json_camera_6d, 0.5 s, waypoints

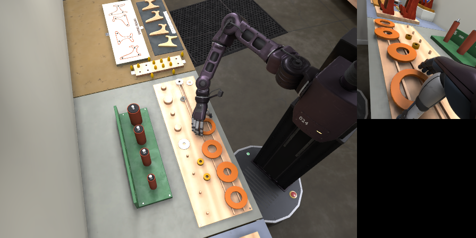R 128 30 1170, 31 67 68, -47 73 -50, 81, tips 13 -17 100, 18 95 101, 3 96 102, -10 96 98, -24 94 82. Base. Camera 1028, 1 -52 -85
{"arm": {"position": [0.128, 0.030, 1.170], "rotation": [0.825, 0.166, -0.539, -0.472, 0.727, -0.499], "gripper": 0.081, "thumb": [0.013, -0.017, 0.100], "index": [0.018, 0.095, 0.101], "middle": [0.003, 0.096, 0.102], "ring": [-0.010, 0.096, 0.098], "little": [-0.024, 0.094, 0.082]}, "base": [0.000, 0.000, 0.000]}

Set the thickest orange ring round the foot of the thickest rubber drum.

{"arm": {"position": [0.128, 0.031, 1.170], "rotation": [0.826, 0.167, -0.539, -0.472, 0.727, -0.499], "gripper": 0.081, "thumb": [0.013, -0.013, 0.101], "index": [0.018, 0.092, 0.102], "middle": [0.004, 0.093, 0.103], "ring": [-0.010, 0.089, 0.102], "little": [-0.024, 0.087, 0.087]}, "base": [0.000, 0.000, 0.000]}
